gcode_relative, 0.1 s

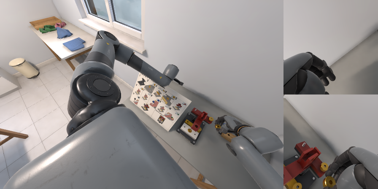R 538 -104 983, 0 0 -100, 91 40 0, 18, tips 17 31 122, 25 66 124, 6 65 123, -14 43 56. L 576 321 976, -7 18 -98, -94 -34 0, 35, tips 16 -21 124, 26 -72 125, 6 -73 125, -13 -40 67. Base. Head 50 55. Camera 96 55 1534, 37 44 -82, 77 -64 0

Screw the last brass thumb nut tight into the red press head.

T1 G91 G1 X6.7 Y21.1 Z5.2 A-0.1 B0.2 C3.3 S3.3
T2 G91 G1 X0.0 Y0.0 Z0.0 A0.0 B0.0 C0.0 S34.4
